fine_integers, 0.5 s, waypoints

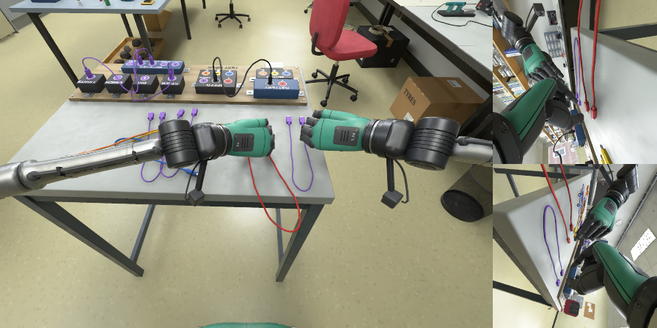R 542 -156 54, 83 6 -56, -3 100 6, 12, tips 15 27 124, 15 66 126, 6 43 74, -10 40 66, -21 39 59. L 540 -26 37, 82 -16 -55, 17 98 -4, 13, tips 15 -27 125, 15 -67 126, 6 -43 74, -10 -41 66, -22 -39 60. Base. Head 0 40. Camera 160 0 401, 64 0 -77, 0 -100 0
54154,-15635,5448,14,21636,782,1235,1500,2732,12412,1501,6585,12557,614,4349,7418,-983,4036,6579,-2148,3876,5948,53984,-2647,3664,1659,21545,-1383,1286,1474,-2710,12485,1528,-6659,12552,633,-4332,7438,-978,-4051,6575,-2172,-3938,5971,0,0,0,4,6966

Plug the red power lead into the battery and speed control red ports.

54211,-15651,5368,-29,21634,698,1246,1480,2763,12423,1472,6629,12558,580,4377,7394,-989,4036,6593,-2062,3890,5974,54062,-2654,3614,1658,21555,-1376,1304,1472,-2720,12485,1455,-6694,12546,598,-4308,7398,-979,-4052,6579,-2157,-3938,5982,-780,-10577,2258,31,6955
